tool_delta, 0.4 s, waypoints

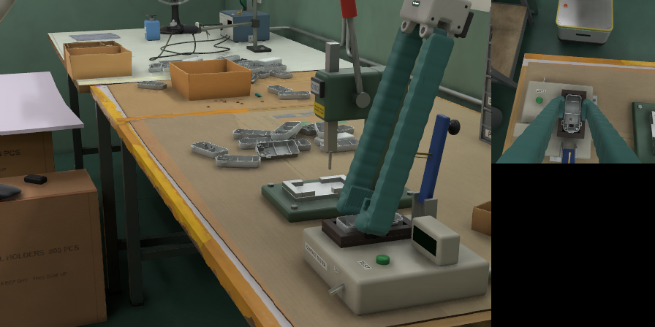R 163 380 1006, -30 95 -7, -26 -1 96, 42. Camera 1220, 0 30 96, 100 1 0

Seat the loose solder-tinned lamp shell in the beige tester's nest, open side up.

R502501495500500500512
